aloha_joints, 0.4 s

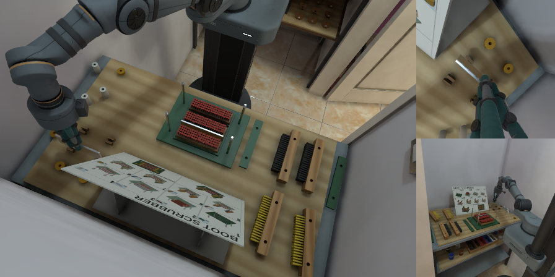R joints 18 4 63 36 -21 85 -136, 731 -236 99, 17 -1 -99, 99 -1 17, 12. Torso joints 757. Base. Camera 887 205 838, -40 -11 -91, -37 93 5
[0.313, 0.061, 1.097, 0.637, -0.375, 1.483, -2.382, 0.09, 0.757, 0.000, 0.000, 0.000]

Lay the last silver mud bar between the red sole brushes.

[0.227, 0.134, 0.802, 0.899, -0.389, 1.517, -2.380, 0.00, 0.757, 0.000, 0.000, 0.000]
